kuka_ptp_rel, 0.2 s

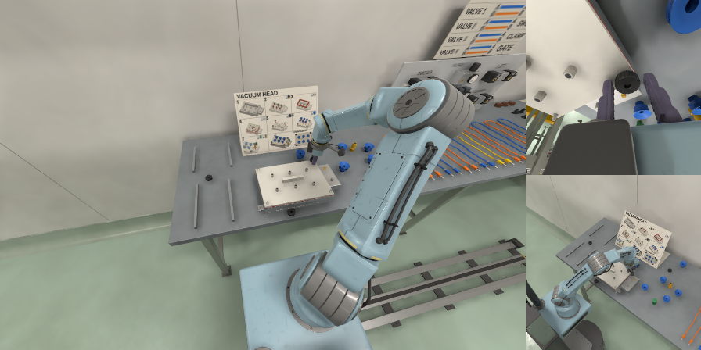R joints 52 39 45 106 -50 59 -73, 521 -174 77, 0 0 -100, 92 -39 0, 39. Torso joints 499. Base. Camera 17 168 625, 65 -14 -75, -21 -98 0

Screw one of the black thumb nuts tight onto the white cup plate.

PTP_REL {A1 2.82, A2 1.91, A3 3.70, A4 -0.55, A5 -3.93, A6 2.26, A7 -20.35}
